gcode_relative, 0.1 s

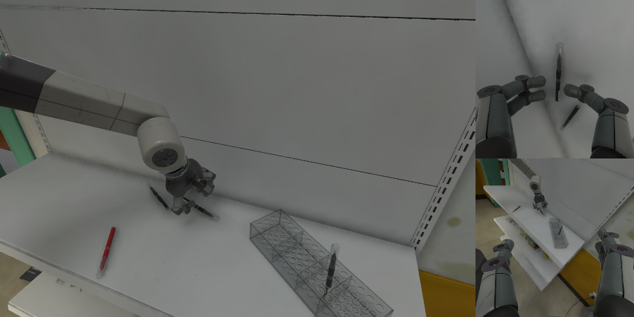R 470 -59 369, 14 93 -35, 95 -2 32, 126, tips 0 -75 146, 12 74 147, -12 74 147. L 453 619 59, 32 29 -90, -82 -40 -42, 24, tips 0 21 130, 12 -20 131, -12 -20 131. Camera 335 80 523, 33 78 -53, 92 -39 0

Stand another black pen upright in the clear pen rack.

T1 G91 G1 X-0.2 Y-0.5 Z0.0
T2 G91 G1 X3.8 Y2.3 Z-6.0 A-1.5 B2.1 C0.0 S24.6
